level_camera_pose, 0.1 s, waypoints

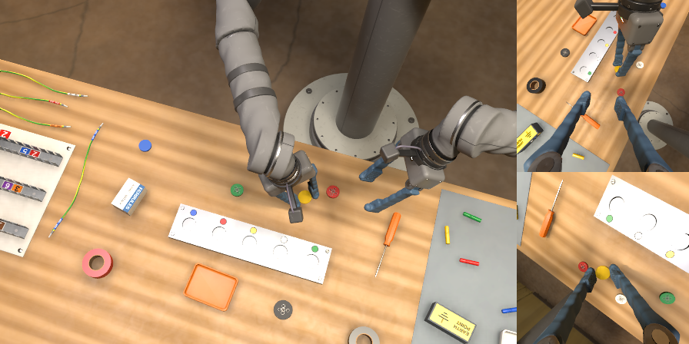R 87 1084 364, 30 96 1, -89 28 -37, 28. L 212 979 337, -46 88 -13, -7 11 99, 50. Camera 1147, -1 93 36, 100 1 0
R522771341530596501411528463028 L553745334454588487493511599050

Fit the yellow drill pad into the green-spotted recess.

R525767331547588495412546486025 L536760332454588488494510599050
